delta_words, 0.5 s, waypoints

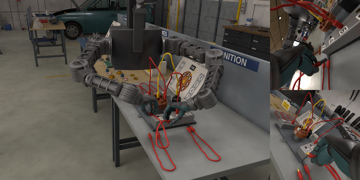R 85 560 1027, 23 95 19, 67 -30 68, 10, tips 16 33 124, 21 58 126, 4 58 125, -13 53 122. L 184 594 1000, -48 85 -21, 68 21 -71, 9, tips 16 -36 123, 22 -60 125, 4 -60 125, -13 -56 122. Base. Camera 1500, 1 39 92, 100 -2 0

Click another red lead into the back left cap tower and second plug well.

R left 4 up 28 away 65 tipnear 5 ccw 6 tipright 17 close 10t501516495i499489496m500495498r500499500 L left 7 up 32 away 24 tipnear 10 cw 14 tipleft 15 close 9t502482493i498512496m500505498r500501500 B500500500
